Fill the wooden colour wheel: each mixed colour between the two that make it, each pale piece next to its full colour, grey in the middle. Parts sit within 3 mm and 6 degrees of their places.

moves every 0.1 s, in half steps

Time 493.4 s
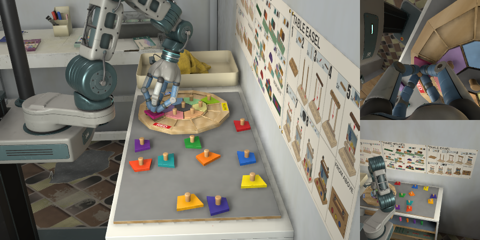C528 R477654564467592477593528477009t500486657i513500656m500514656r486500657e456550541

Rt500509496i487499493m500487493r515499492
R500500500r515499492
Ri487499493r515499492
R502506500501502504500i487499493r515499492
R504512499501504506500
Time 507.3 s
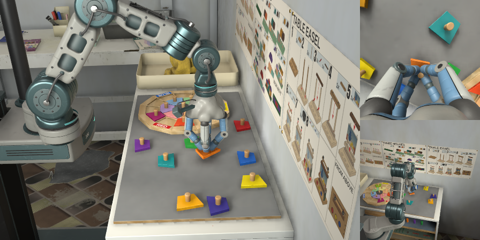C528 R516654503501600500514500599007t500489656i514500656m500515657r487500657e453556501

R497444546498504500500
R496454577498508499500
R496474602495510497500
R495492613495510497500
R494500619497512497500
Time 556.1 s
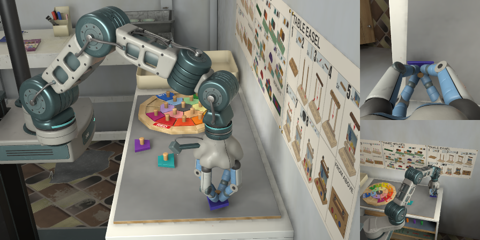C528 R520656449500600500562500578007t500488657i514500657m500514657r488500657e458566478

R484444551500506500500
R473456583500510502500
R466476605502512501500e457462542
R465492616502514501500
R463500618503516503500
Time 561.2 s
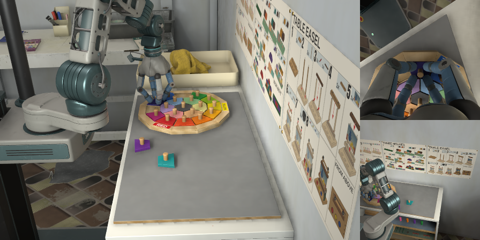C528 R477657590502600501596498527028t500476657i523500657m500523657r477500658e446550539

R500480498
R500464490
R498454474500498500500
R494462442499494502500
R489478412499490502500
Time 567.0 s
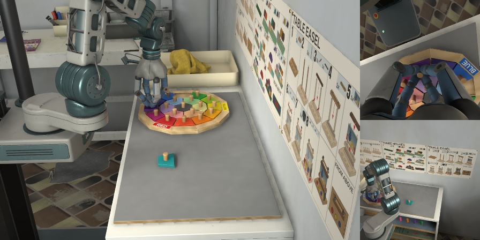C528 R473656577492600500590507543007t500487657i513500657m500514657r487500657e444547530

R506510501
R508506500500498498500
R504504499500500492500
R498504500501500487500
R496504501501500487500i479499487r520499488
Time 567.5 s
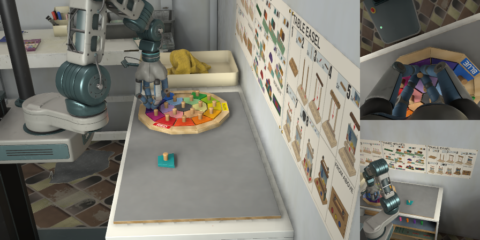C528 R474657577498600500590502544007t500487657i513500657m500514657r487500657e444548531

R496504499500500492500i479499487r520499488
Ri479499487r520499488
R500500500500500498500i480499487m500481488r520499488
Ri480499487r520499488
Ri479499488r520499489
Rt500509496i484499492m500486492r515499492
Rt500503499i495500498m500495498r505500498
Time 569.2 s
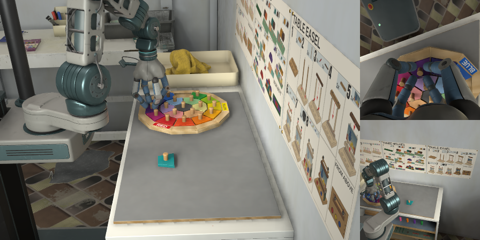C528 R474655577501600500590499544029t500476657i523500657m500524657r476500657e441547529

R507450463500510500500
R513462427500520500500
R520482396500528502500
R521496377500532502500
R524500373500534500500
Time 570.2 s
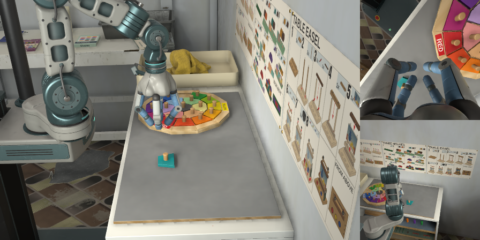C528 R483648522500600501600500495029t500476657i524500657m500524657r476500657e424545504

R522502381498532500500
R517514401498526500500
R515524426498520499500
R510528458498512499500
R504524483
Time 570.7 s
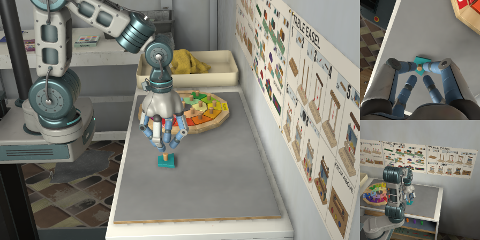C528 R487652499500600500596501474029t500476657i524500657m500524657r476500657e428546501

R501514496
R500504500
hold
hold
R500516500
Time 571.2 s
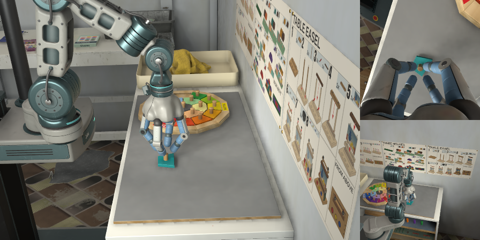C528 R487654499500600500596500473029t500476657i524500657m500524657r476500657e429546501

R500530500502500500500t500505500i495500500m500497500r504500500
R500532500
R500524500t500505500i495500500m500496500r504500500
R500514500t500505500i495500500m500496500r504500500
Rt500505500i495500500r504500500
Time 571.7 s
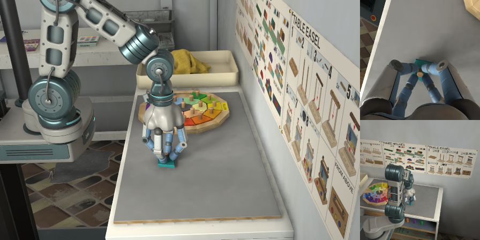C528 R488660499500600500596500473018t500482657i518500657m500520657r481500657e434547500

Rt500505500i495500500m500496500r504500500
Rt500505500i495500500r504500500
Rt500505500i495500500m500496501r504500500
Rt500503498i495500497m500496498r504500498
R500498500t500507495i488500492m500488493r512500493
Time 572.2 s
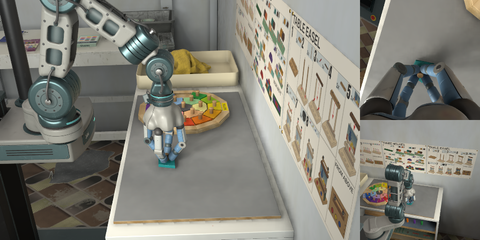C528 R488660499500600500596500473011t500487658i514500658m500517658r484500658e434547500

R500490500t500512492i481500487m500481488r519500488
R500478502t500512493i480500488m500481488r520500488
R502460508500498500500i481500489r519500489e472496496
R502446518500492500500
R504446549500480500500i482500489m500482490
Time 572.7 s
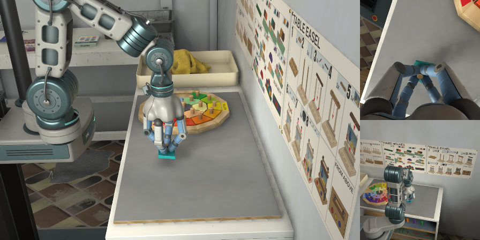C528 R488652500500600500597500476007t500489656i512500656m500515656r486500656e428546500

R510456584502466500500
R514476608502456501500
R514492616504450501500
R513500620504448499500
R514500622504450499500
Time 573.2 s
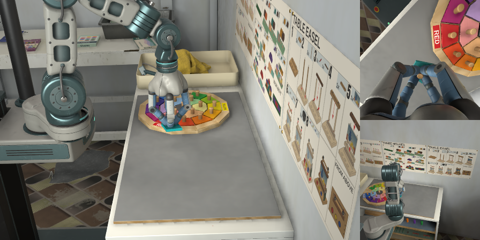C528 R491647527500600502599500515007t500489656i512500656m500515656r486500656e431546507

R514500622504450499500
R515500622506450499500
R513500620505450497500
R513500620505450497500
R514500622503448497500
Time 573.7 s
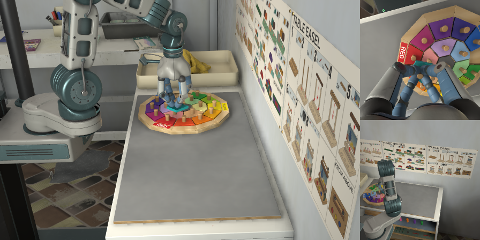C528 R495647560500600506582497557007t500489656i512500656m500515656r486500656e443547520

R513500620503448497500
R513500620505450495500
R513500620505450495500
R514504616505452495500e537524567
R514510608505456495500
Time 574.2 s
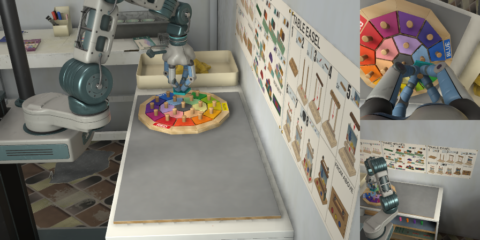C528 R499647592500600508548493588007t500489656i512500656m500515656r486500656e454551538

R509524580503466495500
R506538556503476497500
R503538528
R502526508502496500500
R500512498t500510494i482501490m499481489r519501489
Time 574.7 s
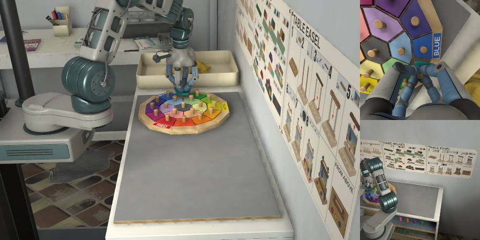C528 R500655605500600510530491595007t500489656i512500656m500515656r486500656e460556549

R500504498
hold
hold
R500500500
R500502500
R500508498500500498500
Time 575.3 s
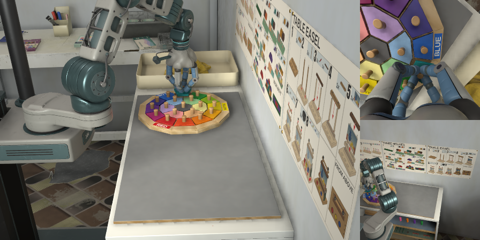C528 R500655605500599510530490595008t500489656i512500656m500515656r486500656e460556549

R497512497
R498510492500500498500
R500506490498500499500
R501504494494500499500
R500504502490500500500t500510495i483501490m499481489r519501489
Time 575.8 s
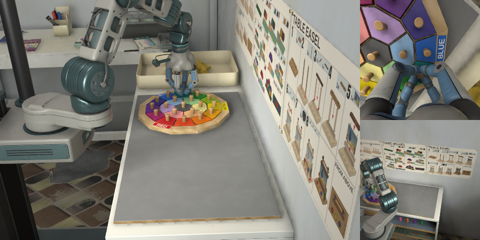C528 R500657603501600508529492595008t500489656i512500656m500515656r486500656e460556549

R501506504487500499500i483501490m499481489r519501489
R499504502489500498500i483501490m499481489r519501489
Ri483501490m499481489r519501489
R500502500i483501490m499481489r519501489
Ri483501490m499481489r519501488
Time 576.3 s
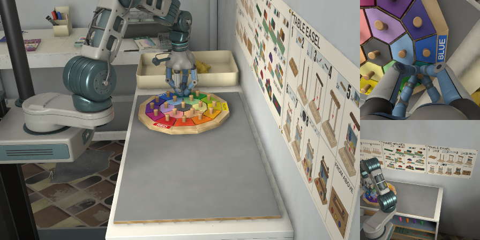C528 R500658604501600501529498596007t500489656i512500656m500515656r486500656e460557553

Ri483501490m499481489r519501488
Rt500507496i487501493m499485492r515501492
Rt500502499i495500498m500495498r505500498
R500500500t500499500i501500500m500501500r499500500
Rt500497500i503500500m500503500r497500500
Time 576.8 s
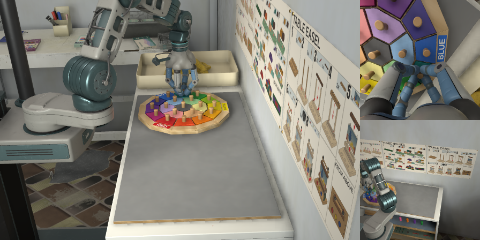C528 R500658604501600501529498596011t500487656i513500657m500517657r484500657e460557553

Rt500495500i505500500m500505500r495500500
Rt500490500i510500500m500509500r491500500
Rt500491501i512500501m500507501r491500501
Rt500493501i511500501m500502501r495500501
R500498500t500496501i508500501
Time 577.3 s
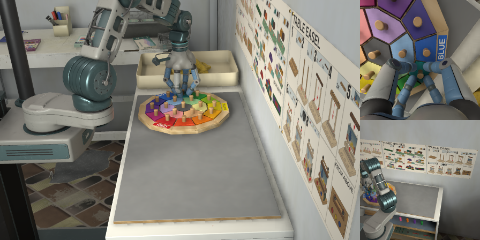C528 R500658604501600501529498596028t500477657i525500657m500525657r476500657e460557553

R500490498m500501500
R500478498t500502499i495500498m500496498r505500498
R496458493t500507498i488500496m500492496r509500496
R495438487t500507497i487500495m500490495r510500495
R489422474t500494501i503500500m500504500r496500500
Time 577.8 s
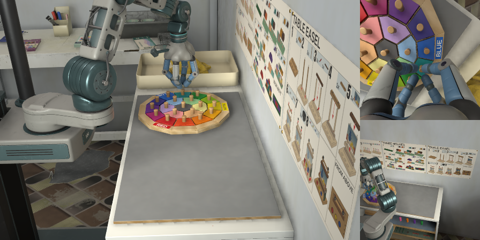C528 R499647602502600502529498596016t500482655i517500654m500517654r483500654e457554550

R485414463t500471504i529500505m500530505r470500505
R478414452t500457503i542500505m500542505r454500504
R476420444499500502500i539500501m500538501
R474424436t500481498i524500499m500524499r477500499
R471428433
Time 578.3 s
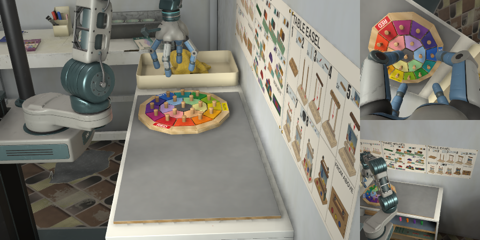C528 R493626588501600502529498596105t500437658i562500658m500562658r438500658e447548534

R468432430
R468436430497500503500t500499500
R472446435
R478456444
R484470459
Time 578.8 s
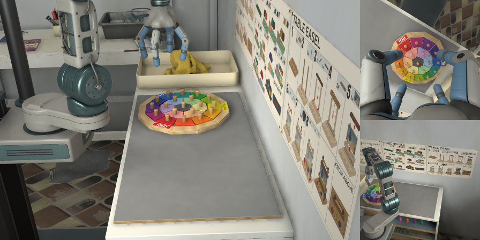C528 R486611571501600501529499596110t500436657i564500658m500564658r436500658e436545520

R489482474
R495492489
hold
hold
hold
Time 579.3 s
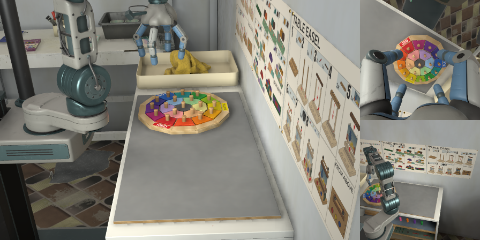C528 R485610569500600500529500596110t500436657i564500658m500564658r436500658e434545517

hold
hold
hold
hold
hold
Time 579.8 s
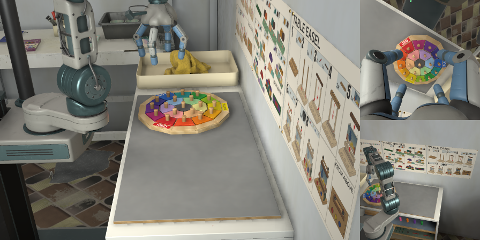C528 R485610569500600500529500596110t500436657i564500658m500564658r436500658e434545517

done
